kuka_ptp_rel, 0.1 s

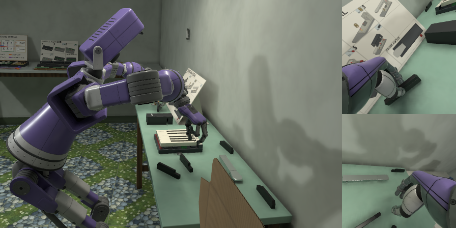R joints 153 49 -116 123 -108 93 -64, 496 -226 971, 0 1 -100, 69 -72 -1, 27, tips 15 26 125, 24 68 126, 6 68 125, -10 40 66. L joints 131 79 -118 54 138 -58 -68, 485 591 859, 0 0 -100, -90 44 0, 6, tips 16 -36 124, 24 -58 125, 6 -56 125, -10 -40 61. Torso joints 353. Base. Camera 191 -1229 1415, 19 93 -32, 98 -18 5

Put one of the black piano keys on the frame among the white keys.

L: PTP_REL {A1 1.81, A2 0.36, A3 0.91, A4 0.35, A5 -2.30, A6 -1.72, A7 1.70}
L: GRIP(0.0)
L: SET_ring({ring_x 0.0, ring_y -0.5, ring_z -1.0})
